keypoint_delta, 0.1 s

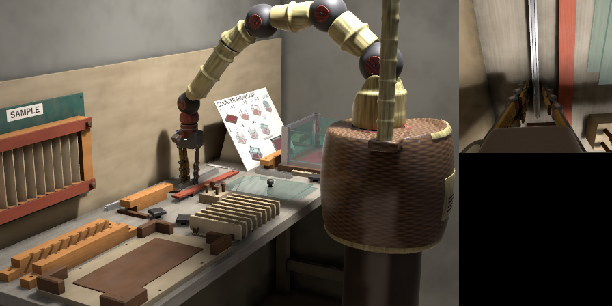R -147 681 2305, 0 100 0, 86 0 -51, 31. Base. Camera 1556, 0 25 97, 100 1 0

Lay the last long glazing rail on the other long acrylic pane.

R501500499526500485473500516 B500500500
